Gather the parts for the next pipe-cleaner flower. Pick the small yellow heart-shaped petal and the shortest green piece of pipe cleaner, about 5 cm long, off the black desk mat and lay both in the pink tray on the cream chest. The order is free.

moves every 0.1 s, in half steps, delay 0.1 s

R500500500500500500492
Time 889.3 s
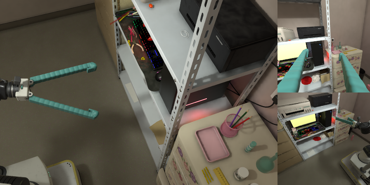C559 R461748396597521514510520403190e349668267

R502506514498498502500
R506516534494492502477
R511528558490488504500
R515536576488484506461
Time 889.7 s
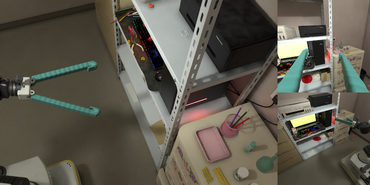C559 R461749399596522516512519402190e349668269

R517542592488480508500
R517548598488476510460
R517548602486474510467
R517548602486474510460
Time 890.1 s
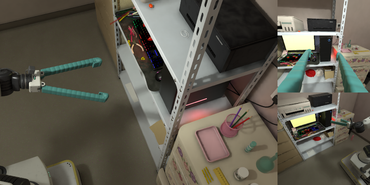C559 R465759420592530526525509404154e348665281

R517548602486474510500
R517548604488472508461
R517548604488472508500
R517548602490472510463
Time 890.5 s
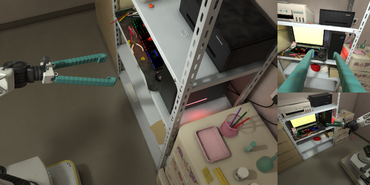C559 R469770442584539537540501408118e349664294

R519548604490472510500
R519546602490472508464
R517548604490472508500
R517546602492470508474
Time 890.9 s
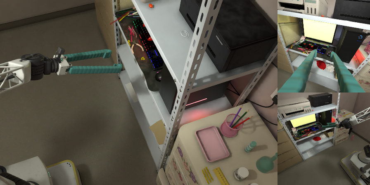C559 R473780463574548548556497417082e353663309

R517548604492470508500
R517546602492470506500
R517546604494470506500
R519544602494470508500
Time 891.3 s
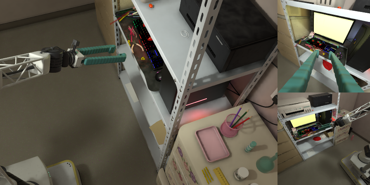C559 R477791485561555557571495430061e361664326

R519544602494468508500
R517542604496468506500
R517540604496468506500
R518536606498468506500
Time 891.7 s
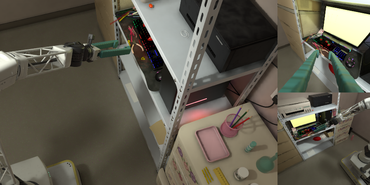C559 R480802506545561565584496447061e374668343

R520534606498466506500
R518534608498466504500
R520536606500466504500
R518538606502466504500
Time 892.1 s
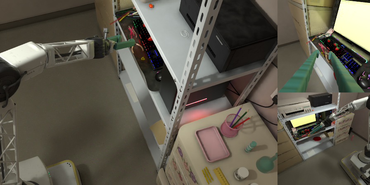C559 R484812528526565571594497467061e390675361

R519536598504468504500
R513532586504470502500
R511524568506476500500
R509518550506484500500
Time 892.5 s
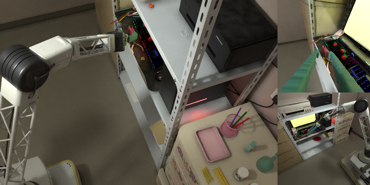C559 R487820547509566574599500488061e407687378

R504510530506490500500
hold
hold
hold
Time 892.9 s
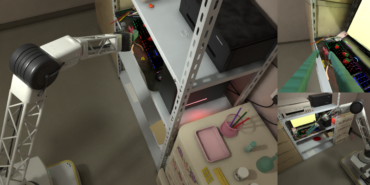C559 R488822552504565576600500495061e413692384

hold
hold
R500500500500498500489
R498504502500496500500
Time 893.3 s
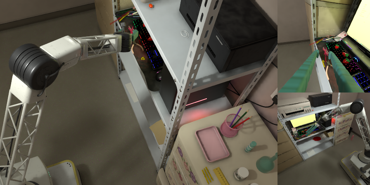C559 R488822552504564577600500495061e413692384

R496506506500494500479
R496508506500492500500
R496508506500492500475
R496508506500492502500
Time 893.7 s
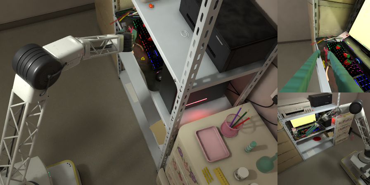C559 R488823553502564577600500498046e415693385

R494508506500492502481
R496508504500492500500
R496508506500492500486
R498508506500492500500
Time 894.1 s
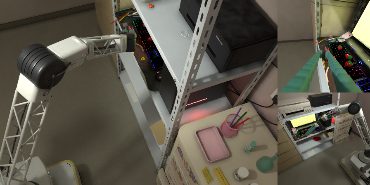C559 R486825554496565576600500505017e418695387

R498510506502494500500
R498508506502496500500
R498508506
R498510506
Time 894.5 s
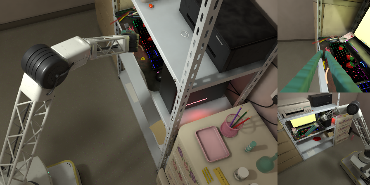C559 R486827556494564576600500509010e420697389

R498508506
R500510506
R500508506
R502510506
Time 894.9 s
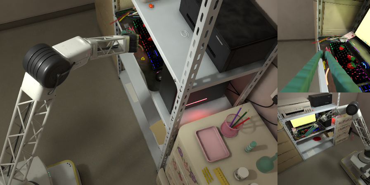C559 R486829557493564576600500509010e421699390

R500510506
R500510506
R500508506
R500500500
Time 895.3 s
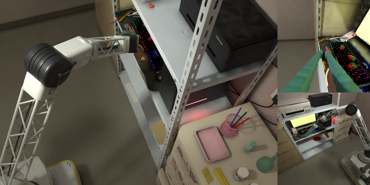C559 R486831558494564576600500509010e422700392

R500498498
hold
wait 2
R500500500
hold
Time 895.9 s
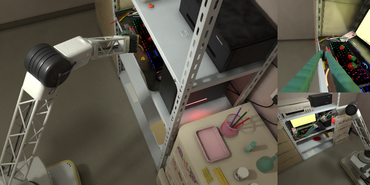C559 R486831558494564576600500509010e422700392

R500506500
R500510500500500500490
hold
hold
hold
